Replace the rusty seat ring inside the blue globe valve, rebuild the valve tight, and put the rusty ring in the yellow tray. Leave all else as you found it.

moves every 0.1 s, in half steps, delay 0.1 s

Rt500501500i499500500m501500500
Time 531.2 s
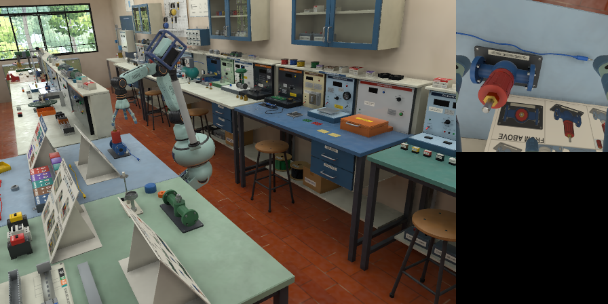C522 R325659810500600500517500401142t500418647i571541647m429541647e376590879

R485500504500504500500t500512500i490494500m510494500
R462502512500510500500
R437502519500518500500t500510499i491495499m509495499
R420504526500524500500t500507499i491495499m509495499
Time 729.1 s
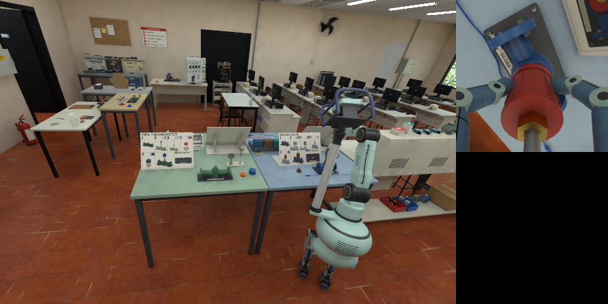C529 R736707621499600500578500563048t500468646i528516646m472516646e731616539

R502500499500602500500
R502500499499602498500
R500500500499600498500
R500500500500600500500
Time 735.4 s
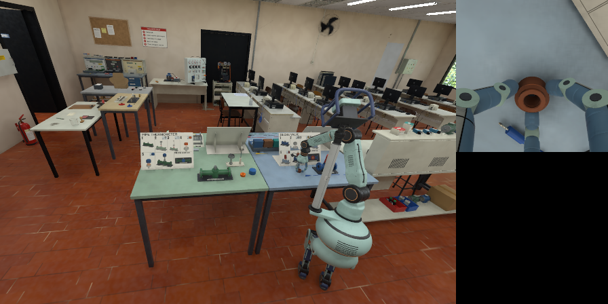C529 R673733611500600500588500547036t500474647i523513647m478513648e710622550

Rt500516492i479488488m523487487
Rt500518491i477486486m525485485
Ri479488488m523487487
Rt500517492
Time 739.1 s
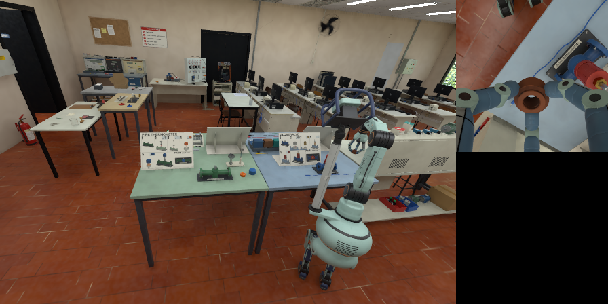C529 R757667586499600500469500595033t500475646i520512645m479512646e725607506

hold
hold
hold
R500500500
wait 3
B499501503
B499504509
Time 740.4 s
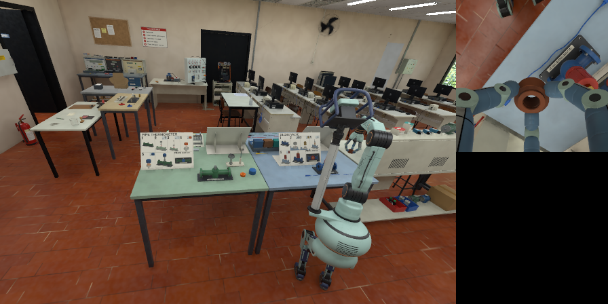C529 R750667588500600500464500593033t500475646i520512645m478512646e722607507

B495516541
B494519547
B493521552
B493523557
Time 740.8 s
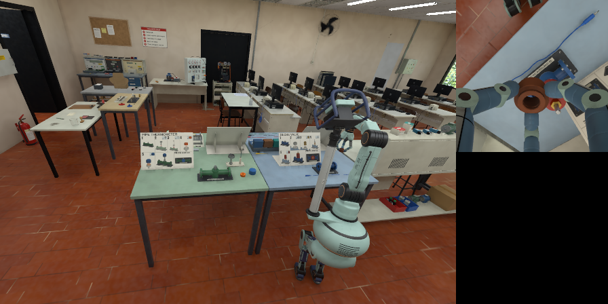C529 R728667591500600500450500587033t500475646i520512645m478512646e713607506

B492525562
B491526567
B490528570
B490529573
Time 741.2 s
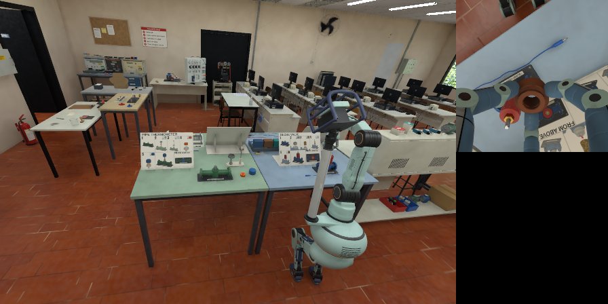C529 R704667591500600500436500577033t500475646i520512645m478512646e705607505

B489531577
B489532580
B488532581
B488532583
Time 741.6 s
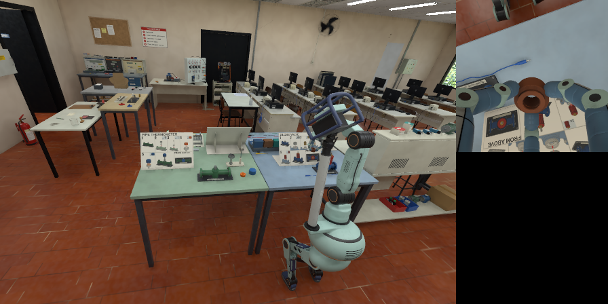C529 R667667582500600500418500557033t500475646i520512645m478512646e689607499

B488533584
B488533584
B488533584
B488534585
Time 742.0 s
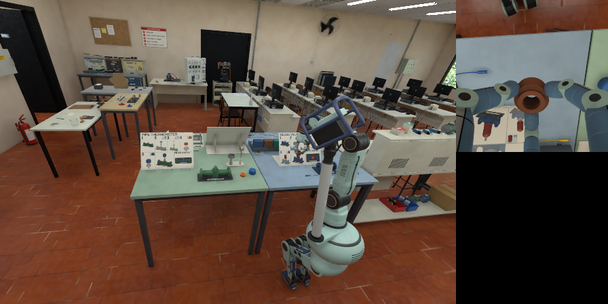C529 R638667567500600500407500538033t500475646i520512645m478512646e680607492

B488533583
B489532581
B489531580
B489531577
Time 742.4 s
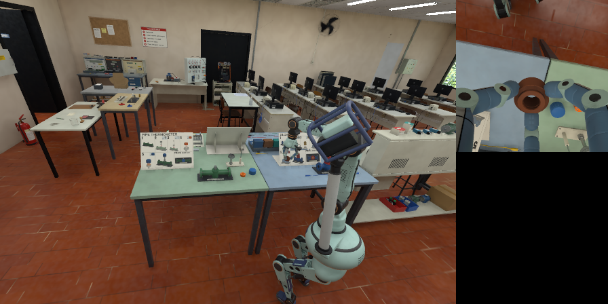C529 R612667543500600500401500513033t500475646i520512645m478512646e671607481

B490530574
B491528569
B491526566
B491524561
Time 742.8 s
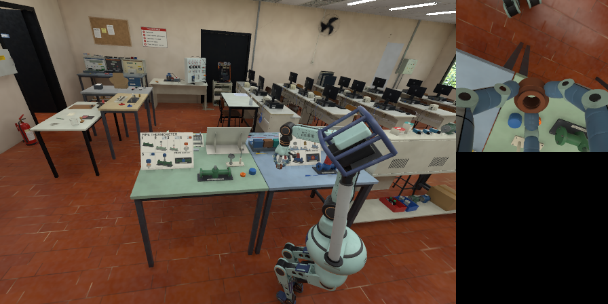C529 R593667517500600500400500491033t500475646i520512645m478512646e664607469

Rt499524487i473483482 B492523558
B493521553
B494518546
B495516541
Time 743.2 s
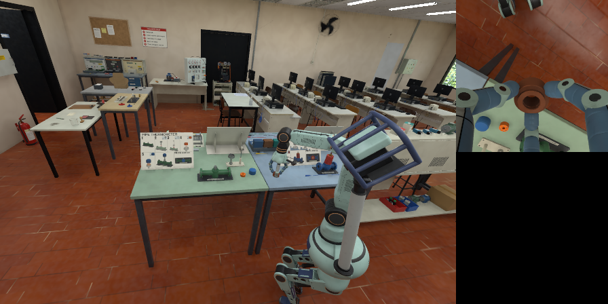C529 R584667495500600500403500474033t500475645i520512645m478512646e662607459

B496514535
B497512529
B497509522
B498506516
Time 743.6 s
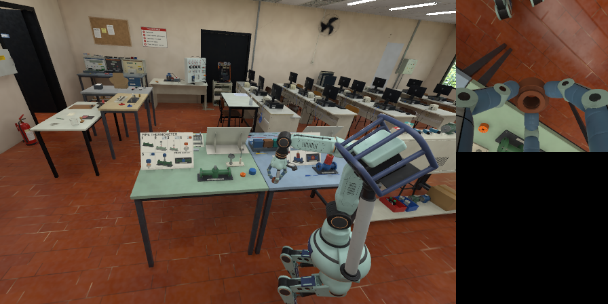C529 R580667481500600500406500465033t500475645i520512645m478512646e661607453

B499504509
B500502504
B503501501
B508502502
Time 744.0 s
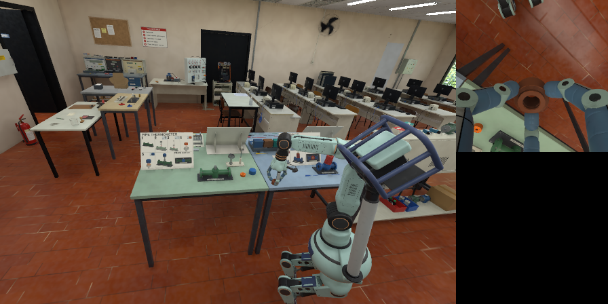C529 R579667478500600500407500463033t500475645i520512645m478512646e661607451

R498500501 B514503504
B519505507
B524507508
B529508510
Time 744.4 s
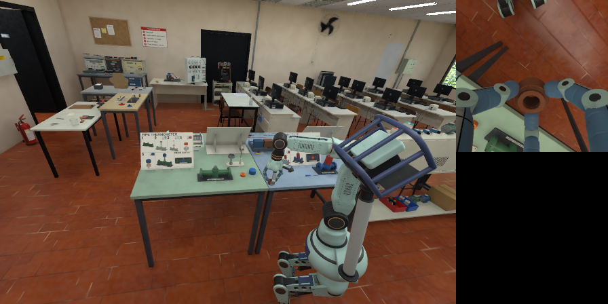C529 R571667477500600500408500461033t500475645i520512645m478512646e653607452

B533509511
B538511513
Rt499524488i473483483m531481478 B542512514
B546513515
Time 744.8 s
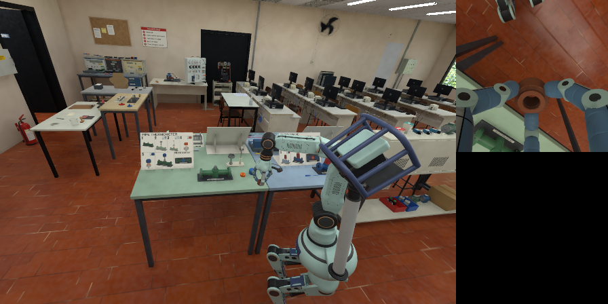C529 R553667474500600500410500457033t500475645i521512645m479512646e636607452

B549514516
B553515518
B557516519
B559517520
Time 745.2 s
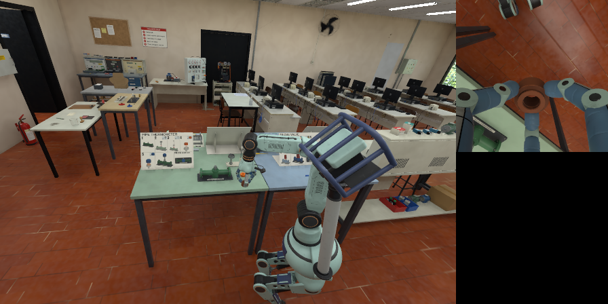C529 R531667470500600500412500453033t500475645i521512645m479512646e619607452

B562518521
B565518522
B567519522
B568520523
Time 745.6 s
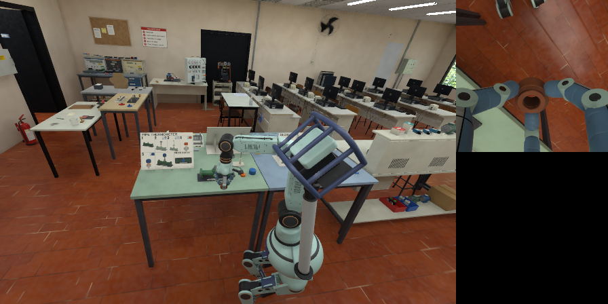C529 R498667462500600500415500447033t500475645i521512645m479512646e583607449

B569520523
B570520524
B571520524
Rt499524487i473485483m531480478 B572521524
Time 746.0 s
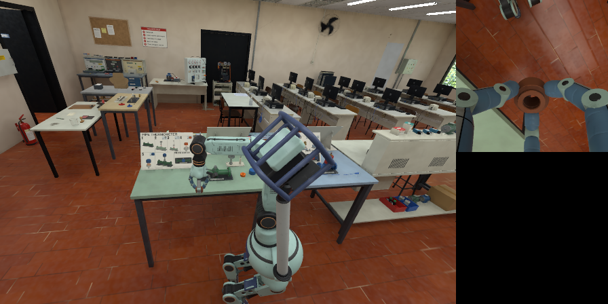C529 R470667452500600500419500442033t500475645i521512645m479512646e559607446

B572521524
B570520524
B569520523
B568520523
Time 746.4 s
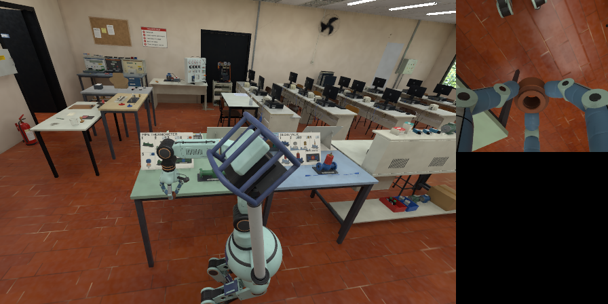C529 R434667437500600500424500435033t500475645i521512645m479512646e520607437

B567519522
B565518522
B562518521
B559517520
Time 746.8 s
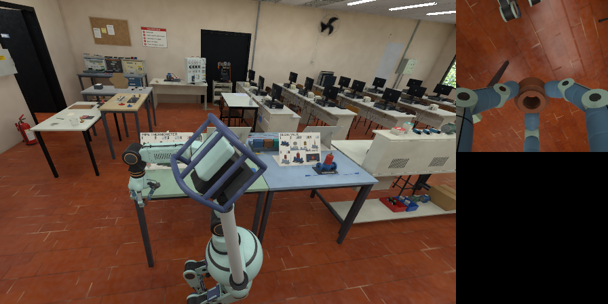C529 R408667425500600500428500431033t500475645i521512645m479512646e498607431

B557516519
B554515518
Rt499524488i473484484 B551514517
B546513515
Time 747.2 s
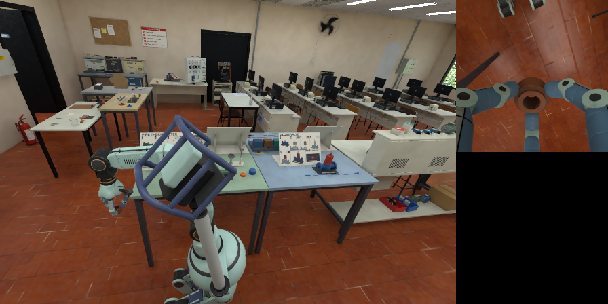C529 R385667411500600500432500427033t500475645i521512645m479512646e473607422

B542512514
B537511513
B533509511
B529508509
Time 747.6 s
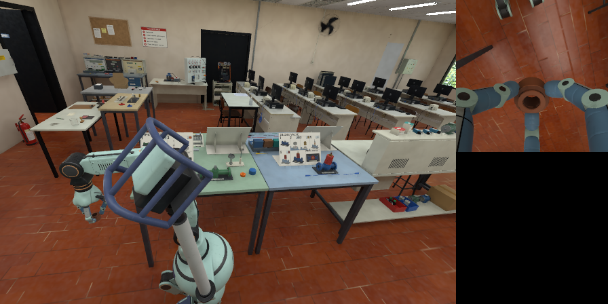C529 R368667400500600500435500424033t500475645i521512646m479512646e456607415

B525506508
B519505507
B513504505
B508503503
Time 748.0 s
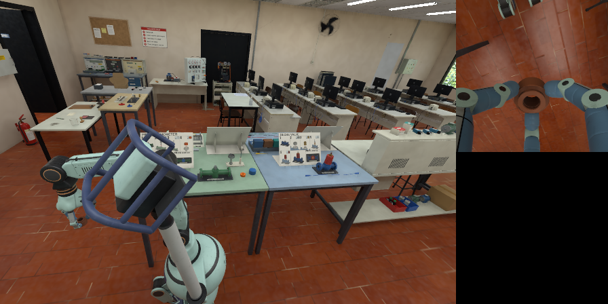C529 R359667394500600500437500423033t500475645i521512646m479512646e445607410

B504501501
hold
hold
hold
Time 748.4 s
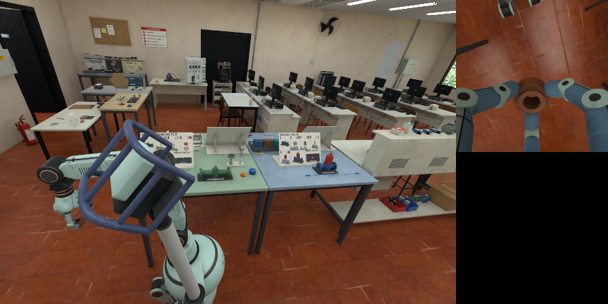C529 R358667393500600500437500422033t500475645i521512646m479512646e443607409

hold
hold
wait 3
B503500498
B506500496
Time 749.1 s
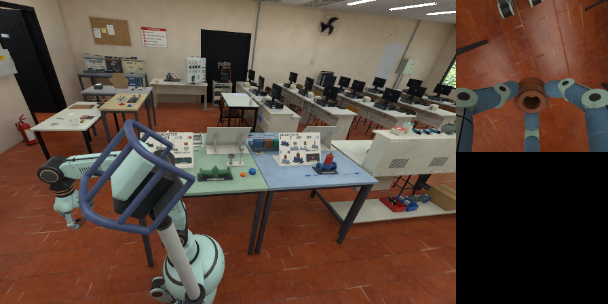C529 R358667393500600500437500422033t500475645i521512646m479512646e443607409

Rt499524488i473485484m531479477 B510499494
B513499492
B516499490
B520499488
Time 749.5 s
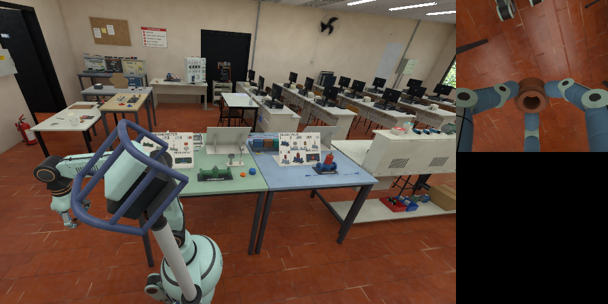C529 R353667395500600500435500424033t500475645i521512645m479512646e437607409

Rt499524488m530479478 B523499486
B526499484
B529499482
B532498480
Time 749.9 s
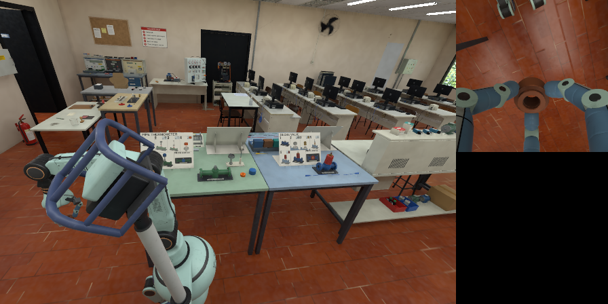C529 R344667397500600500432500426033t500475645i521512645m479512646e430607408

B535498478
B539497476
B542497475
B544497473
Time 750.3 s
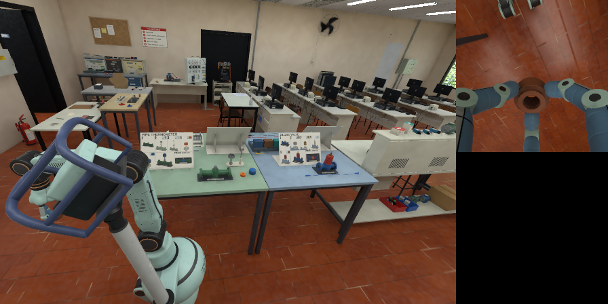C529 R329667401500600500428500431033t500475645i521512645m479512646e414607407

B547497471
B549497469
B552497468
B554496467
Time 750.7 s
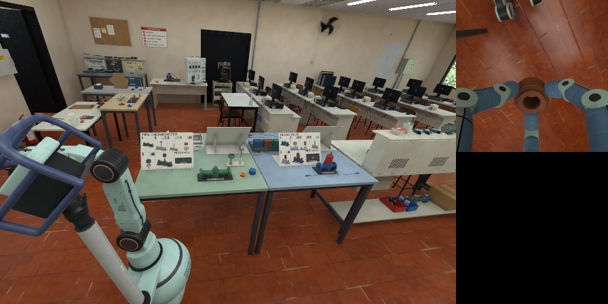C529 R308667409500600500422500438033t500475645i521512645m479512646e394607407

B557496465
B560495463
B561495462
B563495461
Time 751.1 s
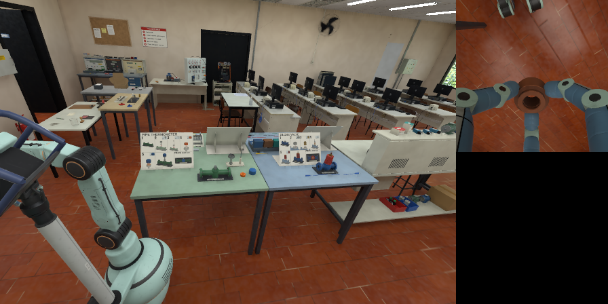C529 R284667421500600500416500446033t500475645i521512645m479512646e369607409

B565495460
B567495459
B568495458
B570495457
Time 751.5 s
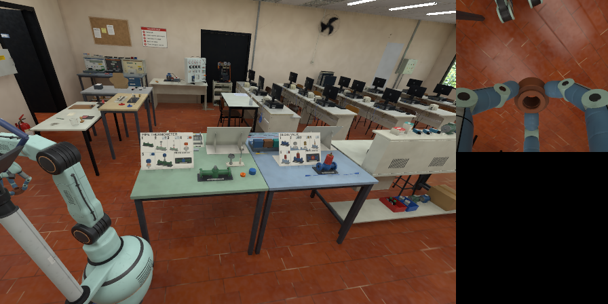C529 R258667437500600500410500457033t500475645i521512645m479512646e342607416

B571494456
B573494455
B573494455
B574494454
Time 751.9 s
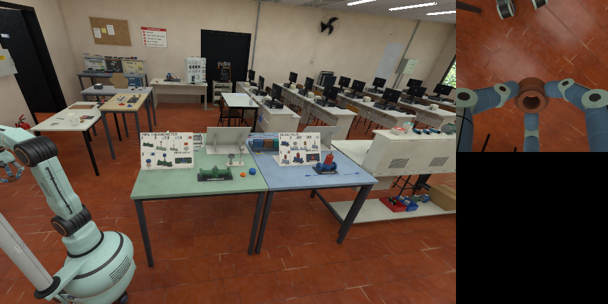C529 R233667459500600500405500469033t500475645i521512645m479512646e312607426

B574494454
B575494453
B575494453
B577494453
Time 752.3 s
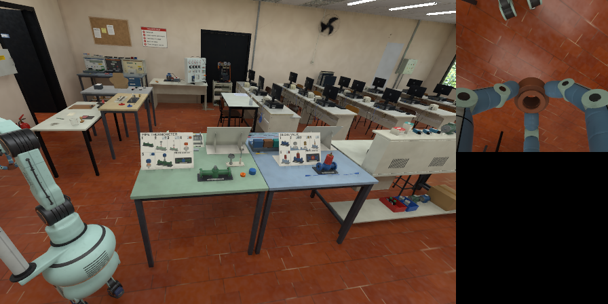C529 R209667485500600500401500483033t500475645i521512645m479512646e284607441

B577494453
Rt499524488i474484484m531480478 B577493453
Rt499524488 B576493453
Rt499524488 B575494454
